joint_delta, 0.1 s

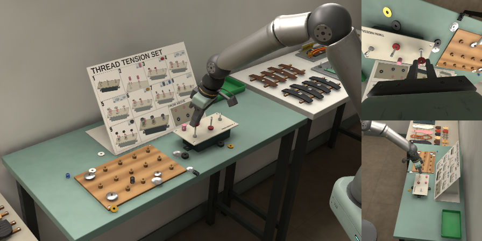R joints 20 31 -22 101 21 34 -17, 505 -355 961, 24 -18 -95, 60 80 0, 20. Torso joints 516. Base. Camera 745 866 1685, -13 -85 -50, -99 13 4

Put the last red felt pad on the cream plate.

R502503502501502496498495 B500500500
